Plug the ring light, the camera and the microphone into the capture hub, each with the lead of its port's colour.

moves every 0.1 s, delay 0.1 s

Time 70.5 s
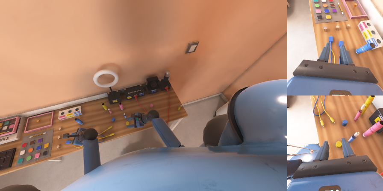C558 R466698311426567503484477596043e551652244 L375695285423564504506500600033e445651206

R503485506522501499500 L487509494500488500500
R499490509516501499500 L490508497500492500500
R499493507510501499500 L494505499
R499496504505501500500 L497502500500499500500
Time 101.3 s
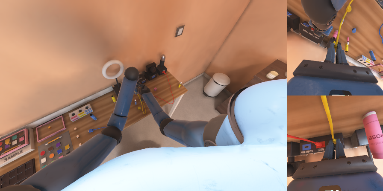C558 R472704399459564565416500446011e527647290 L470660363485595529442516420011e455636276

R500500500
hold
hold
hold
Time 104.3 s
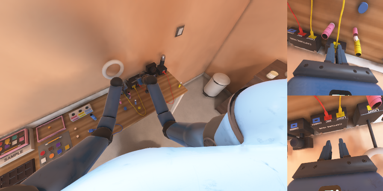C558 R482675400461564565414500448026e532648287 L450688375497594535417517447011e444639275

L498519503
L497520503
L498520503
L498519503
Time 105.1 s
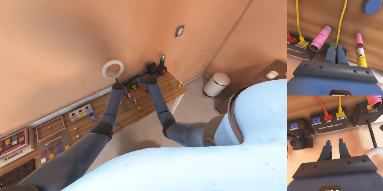C558 R482675400461564566414500448026e532648287 L449705378497594535417517447011e444636278

L497502504
L496500505
L496499506
L495498507
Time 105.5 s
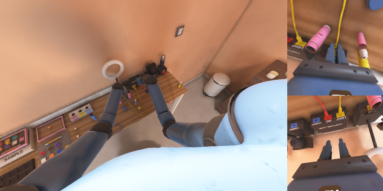C558 R482675400461564566414500448026e532648287 L448706379497594535417517447011e443635281

L494498509
L493497511
L491497513
L490496515
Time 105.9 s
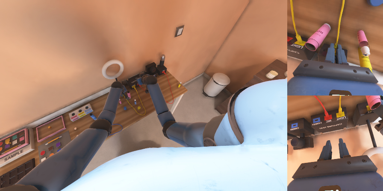C557 R482674401460564566414500448026e531648288 L446706381498594533417517447011e442632285

L492497514
hold
hold
L492496512
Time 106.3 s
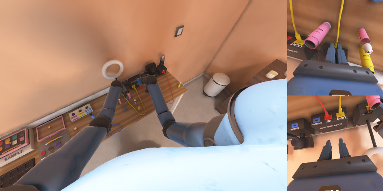C557 R482674401460564566414500448026e531648288 L445706383498595532417517447010e442630287

hold
hold
L495497508
L497498504
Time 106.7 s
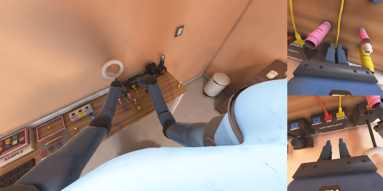C557 R482674401460564566414500448026e531648288 L446706382499595532417517447010e441631287

L499499501
L500499498
L500499497
L501500497
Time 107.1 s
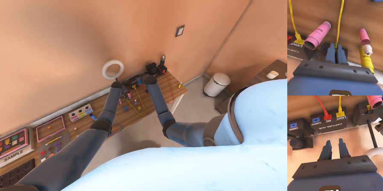C558 R482675400461565565414500448026e532648287 L447706381498594535417518447010e443633282

hold
hold
L501499496
hold
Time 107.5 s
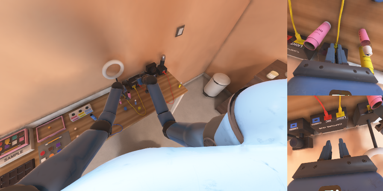C558 R482675400461565565414500448026e532648287 L447706381497593536417518447010e443633282

hold
L500498499500500500500
hold
hold
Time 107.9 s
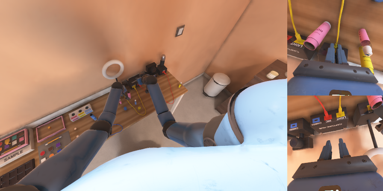C558 R482675400461565565414500448026e532648287 L447706381497593536417518447010e443633282

hold
L500499500
hold
hold
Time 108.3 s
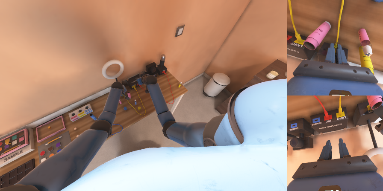C558 R482675400461564565414500448026e532648287 L446706381497593536417517447010e443633282

hold
L500499500500500500516
hold
hold
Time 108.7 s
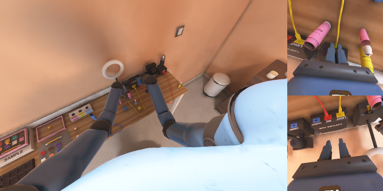C558 R482675400461564565414500448026e532648287 L446706381497593535417517447010e443633283

hold
L500500499
hold
hold
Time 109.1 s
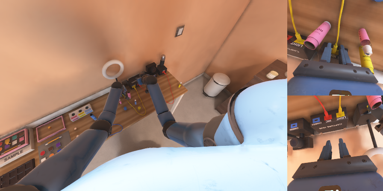C558 R482675400461564565414500448026e532648287 L446706381497593536417518447026e443633283

R499500498500500501507
R497501493497502504500 L501498497
R493502486494504508500 L502496494
R488503476491507514500 L501494494
R484504467487509519500 L500491495
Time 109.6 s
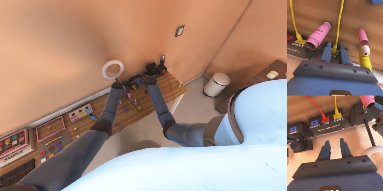C558 R480675397458565564413492451033e532649285 L447705380497593536417518447026e443634281

R482505463484510521500 L497484495501504502500
R481506462482511521500 L493476494503508506500
R483505465483510519500 L487464492506513512500
R486504470485508516500 L482455490507517517500
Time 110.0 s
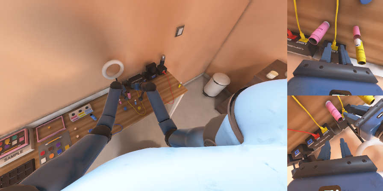C558 R473678382448565556415456471033e534651276 L445698378495592538413515452026e442638276

R487504473486507513500 L479450489507518521500
R488503476486506511500 L478450489505518524500
R489503478487506510500 L479450489503518526500
R490503479488506510500 L478451490501517527500
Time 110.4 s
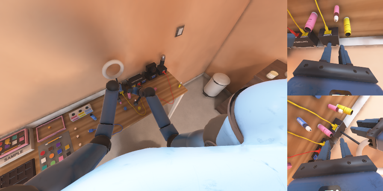C558 R467679370441565548424435493033e536652270 L437677373480585550403491478026e442644266

R490503479488505509500 L478452489498515528500
R491503480489505508500 L479452489496513528500
R492503483490505507500 L481456490494511526500
R493502485491504506500 L483461491493509524500
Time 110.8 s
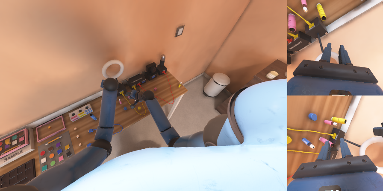C558 R463681360436564542434426512033e538653266 L427656368460573555412452501026e443645263

R495501489493503504500 L487471493494506519500
R497501493495502502500 L491481496496503512500
R498501496 L495490498498502506500
hold
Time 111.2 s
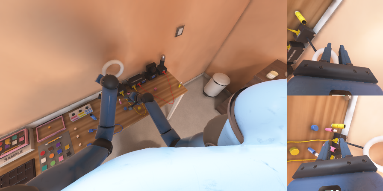C558 R460681355434565538440424524033e539653264 L422643365447565554430430514026e444644265

hold
hold
B500497505
B500487518
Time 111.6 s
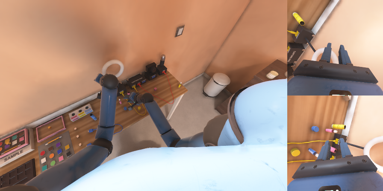C558 R460682355434565538440424524033e539653264 L421642364446565554431429515026e444644265

B500474535
B501463550
B501458557
B501459557
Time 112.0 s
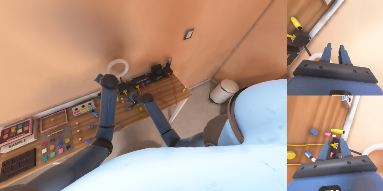C557 R461682355434565538439424524033e538653263 L422642365446565554431430515026e444645265

R501500501 B501464550
B501475537
R496500500500500500500 B501488519
hold
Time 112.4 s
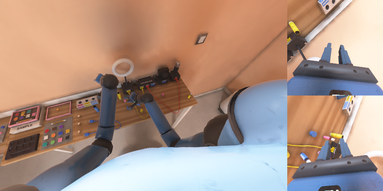C558 R460682355433564538440424524033e537653263 L421642364446564554431429516026e442644264

hold
hold
hold
hold
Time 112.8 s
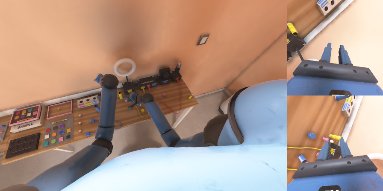C558 R461682355434565538440424524033e540653264 L422642365446565554431430515026e445645265

hold
hold
hold
hold
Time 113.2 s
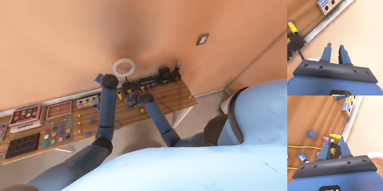C558 R460682355433564538440424524033e538653263 L421642364446565554431429515026e444644264

R493502495496502502500
R486505491492504504500
R477508487487506507500
R469510482483508509500
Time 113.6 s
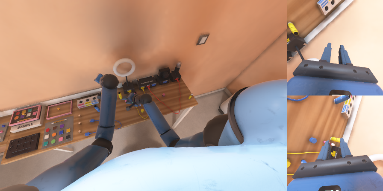C558 R456683352432565535444424533033e538653264 L421642365446565554431429515026e444644265

R462512478479510509500
R459512476477511509500
R458513476476511509500
R459513476475511508500
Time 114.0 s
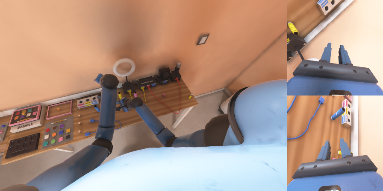C558 R439689342428565525462433564033e535653267 L421642364446565554431429515026e444644264

R459513476475511507500
R459512476475511506500
R459512475474511505500
R459512476474511504500
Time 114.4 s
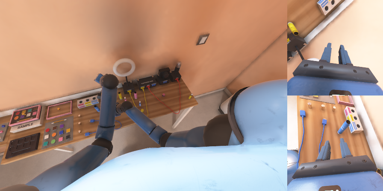C558 R421695332425565512481461590033e527651272 L421642364446565554431429515026e444644264

R462510478476510503500
R468507482479509502500
R477503488485507501500
R485500492490504500500
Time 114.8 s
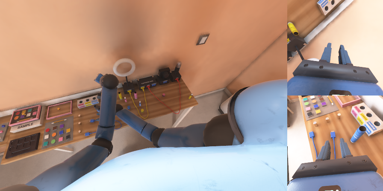C558 R405699323423564501496493600033e516648277 L421642364446565554431429515026e444644264

R492499496495502500500
hold
hold
hold
hold
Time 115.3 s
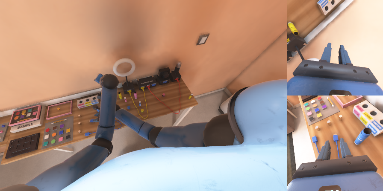C558 R402699321423564499499500600033e512646278 L421642364446565554431429515026e444644264

hold
R501500500
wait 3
R494504500500499500500
R487509500
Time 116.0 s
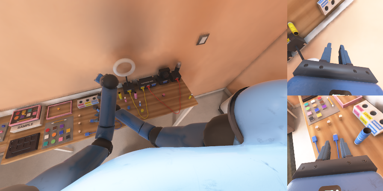C558 R402699322423564499499500600033e513646278 L421642364446565554431429515026e444644264

R480513500500498500500
R476516500500497500500
R479517500
R487516500500499500500
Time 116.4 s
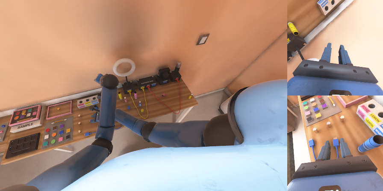C558 R393705322423564497495500600033e503641283 L421642364446565554431429515026e444644264

R494514500
R499511500
R501506500
hold
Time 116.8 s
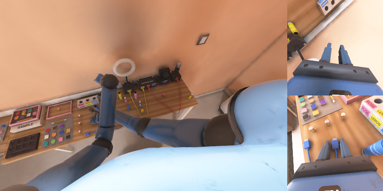C558 R391711321423564496495500600033e496636287 L421642364446565554431429515026e444644264

R500500500
hold
R500500500500500499467
hold
R500499500500500500500
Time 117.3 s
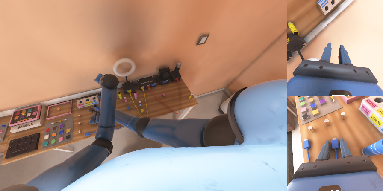C558 R391711322424565496495500600033e495635287 L421642364446565554431429515026e444644264

hold
hold
hold
hold
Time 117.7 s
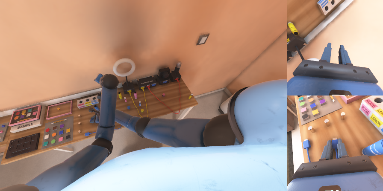C558 R391711322424565496495500600020e495635287 L421642364446565554431429515026e444644264

hold
R500498499 L494500494499503501507
R500495499 L486500487497506502500
R500492499 L477500480495510503500
R500489500 L470500473494513504500
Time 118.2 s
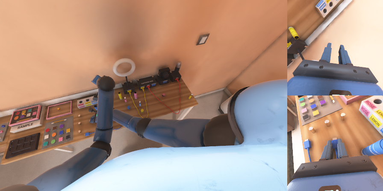C558 R391710321424565496495500600020e496636286 L417642361448565555434429522032e442646262

R501486500 L465500469493515505500
R504482500 L463501467493516506500
R509472501 L463501467493517506500
R515463502 L463501467493517506500
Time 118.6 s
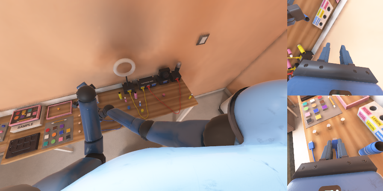C558 R392703322424565496495500600020e500639284 L402643347457568560447428544033e437650250

R519457502500500500500 L465501468493516507500
R520454503 L469503469493514508500
R521455506500501499500 L474511466491511512500
R522460508500502499500 L480520463488508517500
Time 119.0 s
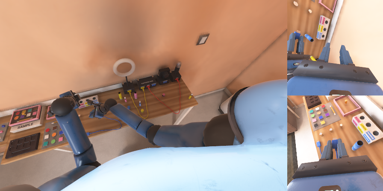C558 R400684323424565497496500600020e510645280 L387644333463570561468429562033e433652240

R519471510500502500500 L492530462484502520500
R516482512500503500500 L502537463481497522500
R512492512499503500500 L510540466479495521500
R510499513500503501500 L514540468477493518500
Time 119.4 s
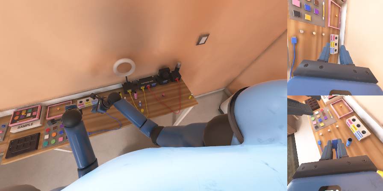C558 R408672328424565500500500600020e515647280 L384658316443570544489441580033e439653225

R508502514500504501500 L516541470475491515500
R509504516500505500500 L517542473474490511500
R511506519500506500500 L517543475474491507500
R514506522500507500500 L517544478476492504500
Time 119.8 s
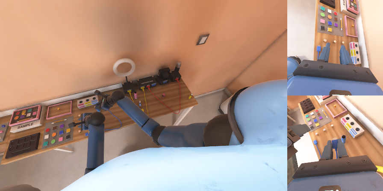C558 R413674335424565505506500600020e517647280 L392677303426566509487473595033e439653219

R517507526500508501500 L515543485481493501500
R517508527500508501500 L511539491486494499500
R515507523501507500500 L507530497492497498500
R511504517501505500500 L503521501497499499500
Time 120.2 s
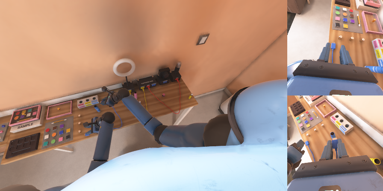C558 R419677346424564514518500598020e519648281 L397695297425564484478498598033e439653226

R505502509 L501510501
R502500503500501500500 L500502500500500499500
L500500500
R500500499
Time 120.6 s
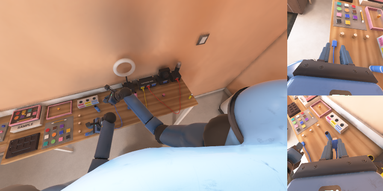C558 R422678349425564517521500598020e520648282 L398699298425564483477500597033e439653228

hold
hold
L495504499500499500500
L489509497
L483513496500498500500
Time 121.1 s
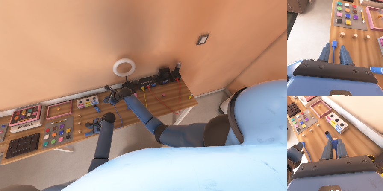C558 R422678349425564516521500598020e520648281 L396700298426564482477500597033e439653229

L480516496500498500500
L484517497500498500500
L490516497
L495514499
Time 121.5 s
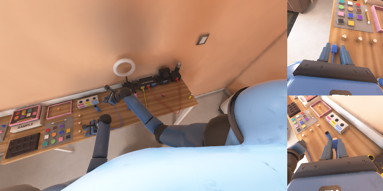C558 R422678349425564516521500598020e520648281 L389707296426564480474500596033e439653230

L499511499
L500506500
hold
hold
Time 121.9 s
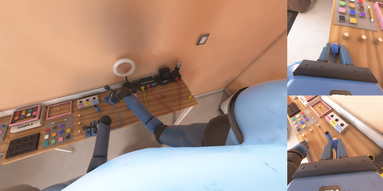C558 R422678349425564516521500598020e520648281 L388711296426564480474500596033e438653231

hold
L501499499500500500466
hold
L500500500
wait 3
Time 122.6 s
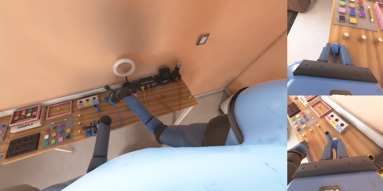C558 R422678349425564516521500598020e520648282 L388711296426564480474500597033e438653231

hold
hold
hold
hold
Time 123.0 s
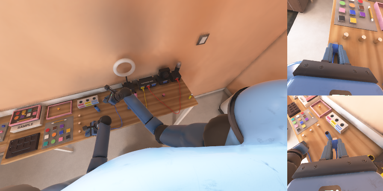C558 R422678349425564516521500598020e520648281 L388711296426564480474500597020e438653231

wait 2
R508498498500501500500 L500491500
R519495496500502500500 L500481500
R530493495500504500500 L500472499
R539492493500505500500 L501464499
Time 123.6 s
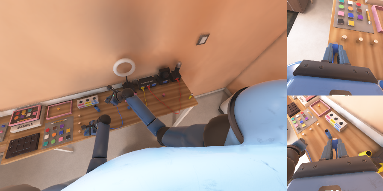C558 R427677348425564518523500597020e523649279 L388706296426565480474500597020e439653229

R545490491500506500500 L504460502500501501500
R548489491500506500500 L508460506500504501500
R547490491500506500500 L517462512500509500500
R545491492500506500500 L528465519500514500500
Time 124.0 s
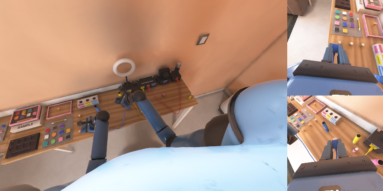C558 R447672345427564525532500595020e534652269 L391689298425564484479500598020e439653228

R542491493499506500500 L534468524499518500500
R539492493499505500500 L536470525500519500500
R537492493500505499500 L537472526500519500500
R535493494500505499500 L538474526500520500500
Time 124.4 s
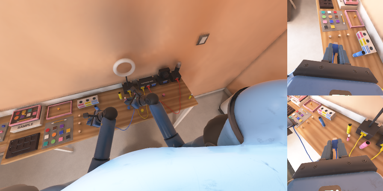C558 R466669341430564531540500592020e542653257 L406675308424564504505500600020e439653228

R532494495500504500500 L536477525500519500500
R527494495500503500500 L532480522500516500500
R520495496500503500500 L524485517500512499500
R513497498 L516490511500509499500
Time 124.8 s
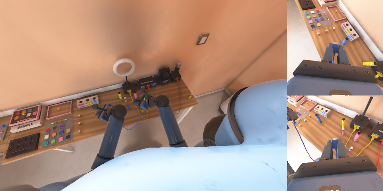C558 R479666339432564535546500589020e546653248 L421665318427564524531500595020e441653232

R506499499500501500500 L507495505
hold
R500500500 L500500500
hold
